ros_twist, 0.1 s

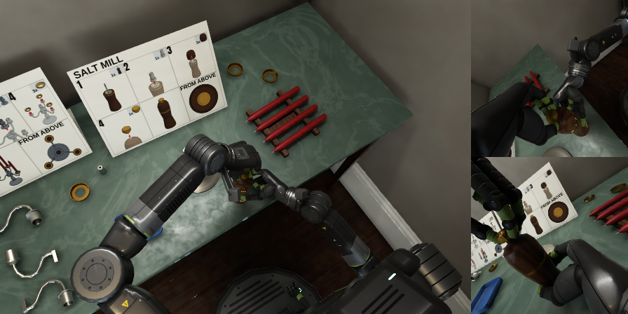R 437 -54 62, 32 88 -34, 94 -34 0, 38, tips 15 20 124, 22 72 125, 6 74 125, -10 43 56, -22 42 51. L 438 -51 174, 1 2 -100, 4 100 2, 18, tips 15 -31 123, 24 -64 125, 6 -63 124, -10 -40 62, -21 -39 56. Base. Camera 170 187 1055, 33 -25 -91, -50 -86 6

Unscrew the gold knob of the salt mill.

right_twist: {linear: {x: 0.000, y: 0.000, z: 0.000}, angular: {x: 0.00, y: 0.00, z: 0.00}}
right_gripper: {position: 0.023}
right_thumb: {thumb_x: 0.000, thumb_y: 0.000, thumb_z: 0.000}
right_index: {index_x: 0.000, index_y: 0.000, index_z: 0.000}
right_middle: {middle_x: 0.000, middle_y: 0.000, middle_z: 0.000}
right_ring: {ring_x: 0.000, ring_y: 0.000, ring_z: 0.000}
right_little: {little_x: 0.000, little_y: 0.000, little_z: 0.000}
left_twist: {linear: {x: 0.000, y: -0.006, z: 0.001}, angular: {x: -0.02, y: 0.00, z: 1.45}}
left_gripper: {position: 0.003}
left_thumb: {thumb_x: 0.000, thumb_y: 0.000, thumb_z: 0.000}
left_index: {index_x: 0.000, index_y: 0.000, index_z: 0.000}
left_middle: {middle_x: 0.000, middle_y: 0.000, middle_z: 0.000}
left_ring: {ring_x: 0.001, ring_y: 0.001, ring_z: -0.014}
left_little: {little_x: 0.000, little_y: 0.000, little_z: 0.000}
cmd_vel: {linear: {x: 0.000, y: 0.000}, angular: {z: 0.00}}
